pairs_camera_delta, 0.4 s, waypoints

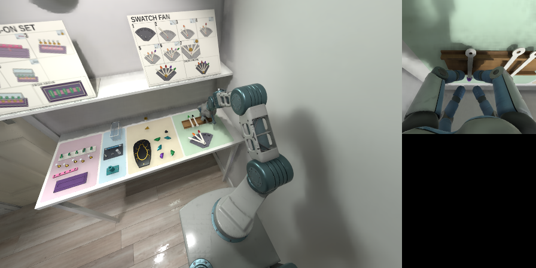R 28 -151 1002, -20 11 97, -87 -48 -13, 32, tips 0 -26 158, 26 0 157, 0 25 157, -25 0 157. Base. Camera 726, 0 -64 -77

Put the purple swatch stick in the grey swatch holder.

position x=-5 y=+2 z=+16 rotation rx=+0.2 ry=+0.4 rz=+0.6 grip=+1 thumb thumb_x=+0 thumb_y=+0 thumb_z=+0 index index_x=+0 index_y=+0 index_z=+0 ring ring_x=+0 ring_y=+0 ring_z=+0 | base forward=+0 left=+0 turn_left=+0.0
